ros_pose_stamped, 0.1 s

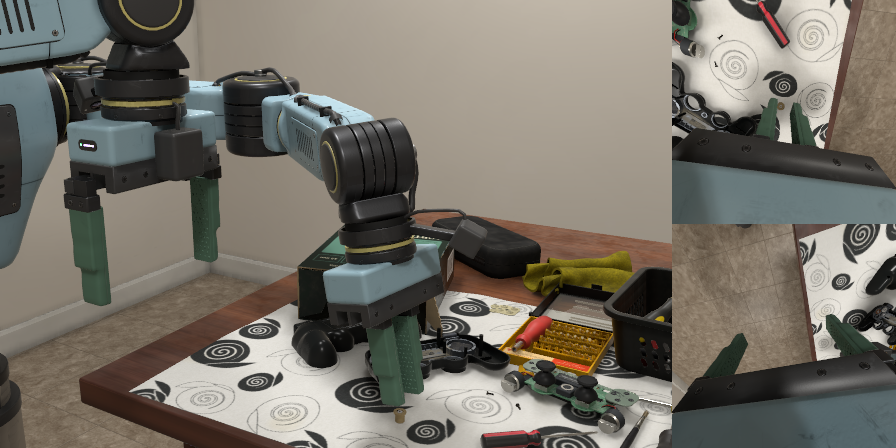R 480 -79 171, 0 0 -100, 0 100 0, 110. L 633 67 40, 21 -4 -98, -16 -99 0, 19. Camera 904 -483 364, -51 82 -27, 85 53 0
right_pose: {position: {x: 0.4798, y: -0.0790, z: 0.1714}, orientation: {x: -0.001, y: -1.000, z: 0.000, w: 0.000}}
right_gripper: {position: 0.1100}
left_pose: {position: {x: 0.6328, y: 0.0672, z: 0.0405}, orientation: {x: 0.991, y: -0.080, z: 0.108, w: 0.011}}
left_gripper: {position: 0.0195}

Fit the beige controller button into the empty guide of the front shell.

right_pose: {position: {x: 0.4798, y: -0.0788, z: 0.1714}, orientation: {x: -0.001, y: -1.000, z: 0.000, w: 0.000}}
left_pose: {position: {x: 0.6336, y: 0.0677, z: 0.0365}, orientation: {x: 0.991, y: -0.080, z: 0.108, w: 0.011}}
left_gripper: {position: 0.0165}
